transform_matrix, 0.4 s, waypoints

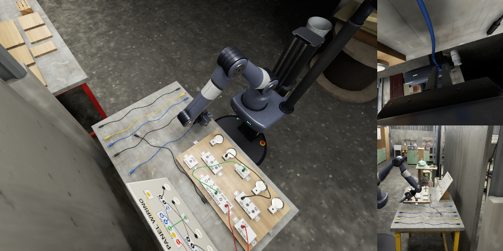R 357 -76 65, -78 -2 -62, 2 -100 0, 11. Base. Camera 841 326 1008, -32 -39 -87, -80 60 3
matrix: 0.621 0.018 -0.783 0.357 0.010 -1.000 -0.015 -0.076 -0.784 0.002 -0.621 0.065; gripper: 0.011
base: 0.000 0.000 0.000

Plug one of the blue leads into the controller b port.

matrix: 0.834 0.014 -0.552 0.322 0.011 -1.000 -0.008 -0.013 -0.552 0.001 -0.834 0.173; gripper: 0.000
